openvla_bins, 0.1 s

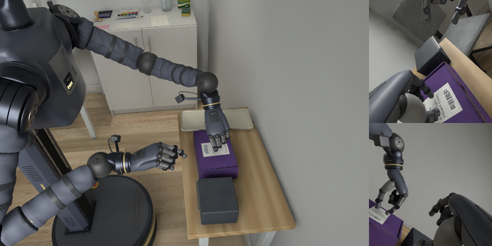R -24 117 762, 81 38 45, 58 -63 -51, 32, tips 15 14 124, 15 79 126, 6 43 74, -10 40 66, -22 39 59. L 108 78 890, 18 72 66, -10 -66 75, 11, tips 15 -29 124, 15 -66 126, 6 -44 75, -10 -40 66, -21 -39 60. Base. Camera 755, -4 -73 -68

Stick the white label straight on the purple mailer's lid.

128 128 128 128 128 128 84 128 128 128 128 128 128 128 128 128 128 128 128 128 128 128 120 129 128 128 133 123 30 128 128 128 128 128 128 128 128 128 128 128 128 128 128 128 128 128 128
